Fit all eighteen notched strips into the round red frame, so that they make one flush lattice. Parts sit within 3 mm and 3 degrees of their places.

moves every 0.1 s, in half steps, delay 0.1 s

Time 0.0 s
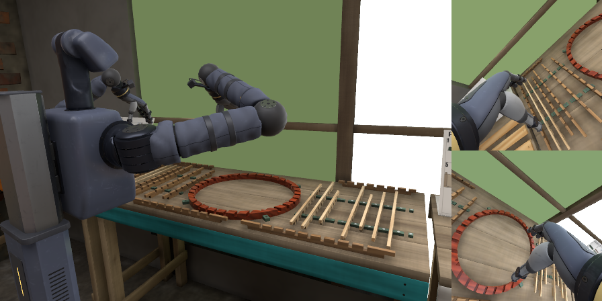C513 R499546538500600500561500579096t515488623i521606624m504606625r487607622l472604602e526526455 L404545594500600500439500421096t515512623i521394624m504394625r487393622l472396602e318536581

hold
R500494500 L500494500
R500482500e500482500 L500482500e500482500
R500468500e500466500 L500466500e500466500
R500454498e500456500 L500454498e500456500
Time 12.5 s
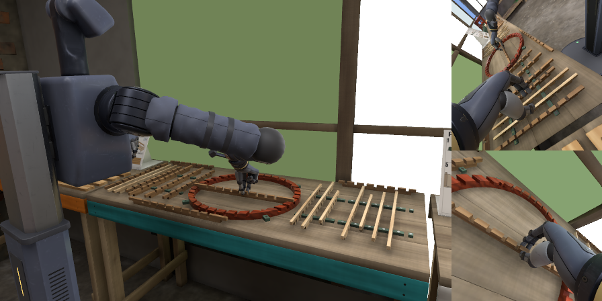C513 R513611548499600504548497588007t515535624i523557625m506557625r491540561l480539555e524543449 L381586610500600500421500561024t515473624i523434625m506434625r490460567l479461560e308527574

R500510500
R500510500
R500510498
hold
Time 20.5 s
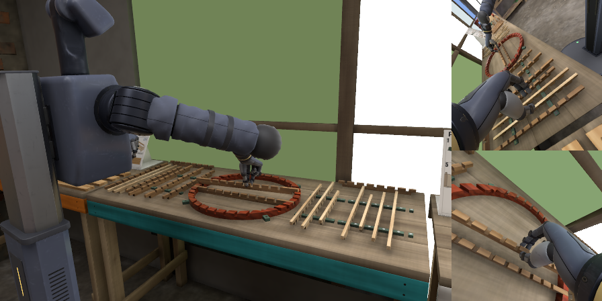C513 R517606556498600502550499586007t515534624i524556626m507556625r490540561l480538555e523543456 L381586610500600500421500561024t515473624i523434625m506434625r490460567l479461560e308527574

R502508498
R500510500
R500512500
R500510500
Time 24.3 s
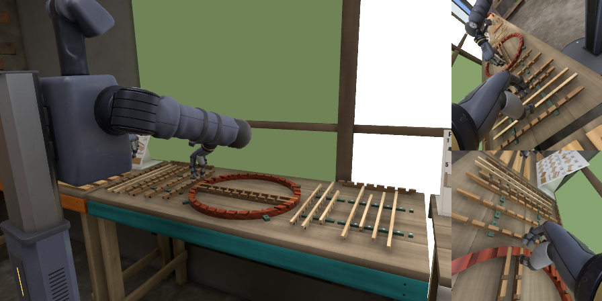C513 R461603583500600499425500566024t515527624i524566626m507566625r490540566l479539559e500543497 L381586610500600500421500561024t515473624i523434625m506434625r490460567l479461560e308527574

R459520521502470500500
R483532507502486500500
R496522501
hold
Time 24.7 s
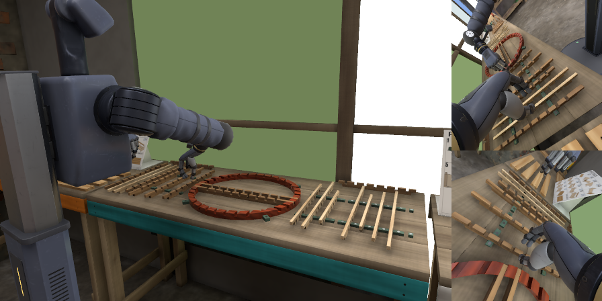C513 R453608587500600500413500550024t515527624i524566626m507566625r490540566l479539559e491547502 L381586610500600500421500561024t515473624i523434625m506434625r490460567l479461560e308527574

R500500500500500498500
hold
R500502500t500504500i500494499m500496500
R502514500e496500503
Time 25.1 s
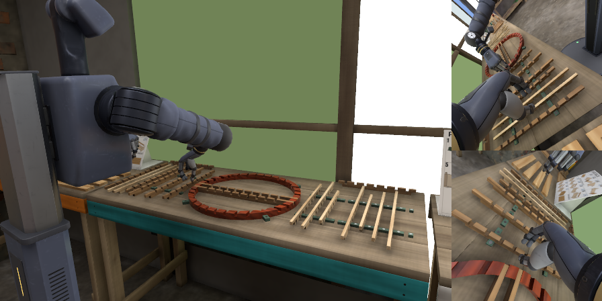C513 R453608587501600500413501550024t515527624i524566626m507566625r490540566l479539559e491546502 L381586610500600500421500561024t515473624i523434625m506434625r490460567l479461560e308527574

R500524500t500504500i500494500m500495500
R500524500t500504500i500496500m500495500
R500520500t500504500i500496500m500495500
R500510500t500504500i500495500m500495500
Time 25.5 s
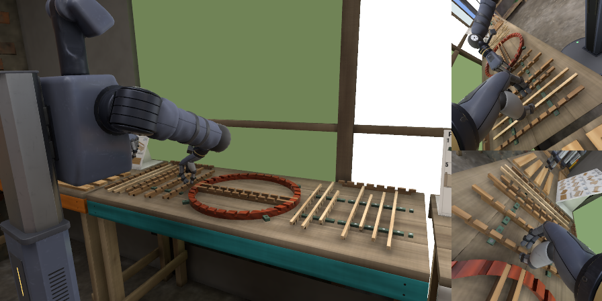C513 R453613587500600500413501550012t515533624i524559625m507560625r490540566l479539559e489548503 L381586610500600500421500561024t515473624i523434625m506434625r490460567l479461560e308527574

Rt500499500i500495500m500495500
Rt500503499i499499499m500499499
Rt501510497i498497498m499497498r500500499l500500499
Rt502518494i498495497m499496497r500500497l501500497
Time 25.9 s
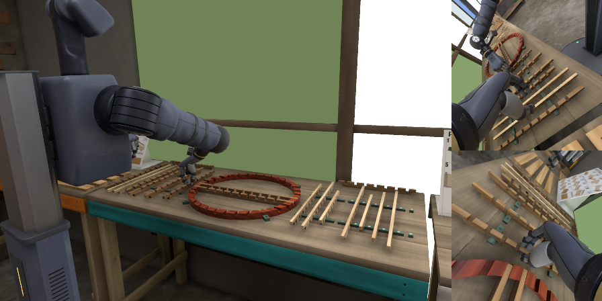C513 R453613587501600500413501550009t515533624i524557625m507557625r490540566l479539559e489548503 L381586610500600500421500561024t515473624i523434625m506434625r490460567l479461560e308527574

Rt502518494i499492497m499493497
Rt502516495i499492497r500500497l501501497
Rr500500497l501501497
Rl501499498
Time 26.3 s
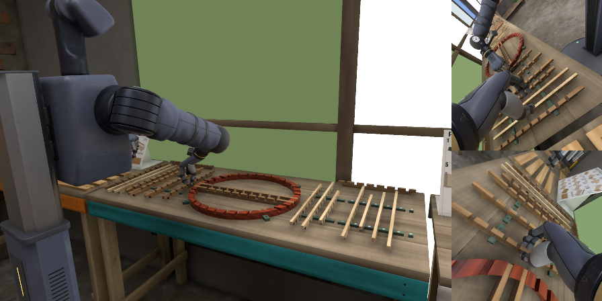C513 R453613587501600500413501550007t515535624i524557625m506558625r490540562l479539556e489548503 L381586610500600500421500561024t515473624i523434625m506434625r490460567l479461560e308527574

hold
hold
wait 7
R500474500
R502446498500502500500
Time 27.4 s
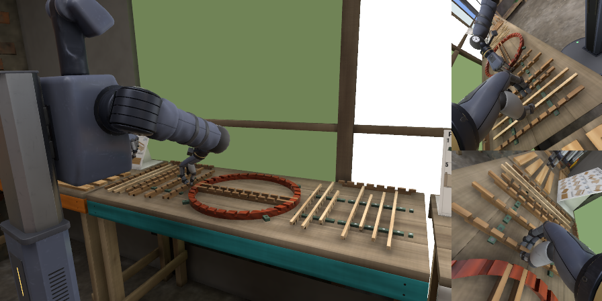C513 R453613587501600500413501550007t515535624i524557625m506558625r491540561l480538555e490547502 L381586610500600500421500561024t515473624i523434625m506434625r490460567l479461560e308527574

R514432484500514500500
R527436465500528500500e575462452
R541460451500542500500e583464436
R548486442500550500500
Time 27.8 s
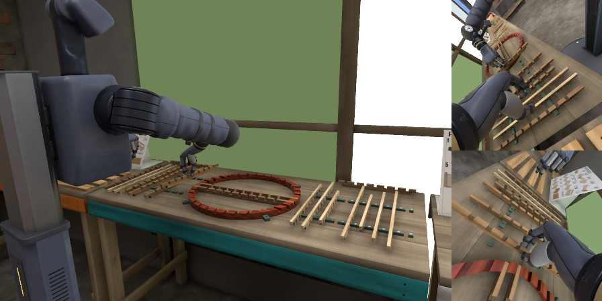C513 R457599583501600500422501562007t515535624i524557625m506558625r491540561l480538555e504540493 L381586610500600500421500561024t515473624i523434625m506434625r490460567l479461560e308527574

R549498438500554500500
R547500438500554500500
R545500438500554502500
R547500438500554502500
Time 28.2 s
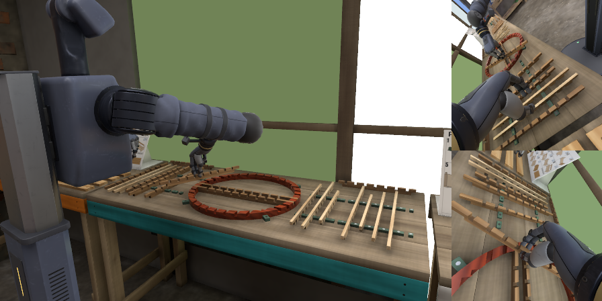C513 R468599569502600500453500588007t515535624i524557625m506558625r491540561l480538555e517536477 L381586610500600500421500561024t515473624i523434625m506434625r490460567l479461560e308527574

R549500438500554500500
R549500440500554498500
R549498440500554498500
R549498440500556500500e513506443
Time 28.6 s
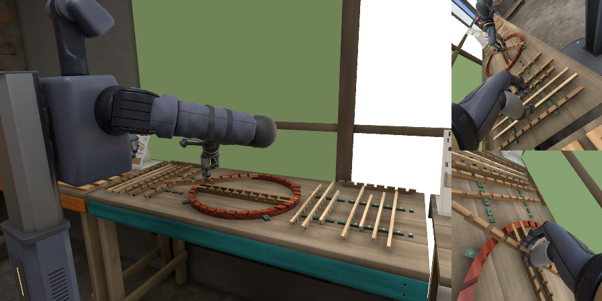C513 R479599555502600500492500600007t515535624i524557625m506558625r491540561l480538555e523538461 L381586610500600500421500561024t515473624i523434625m506434625r490460567l479461560e308527574

R549500440500556500500
R548502442498554500500
R544504445498550500500
R541510451498544498500
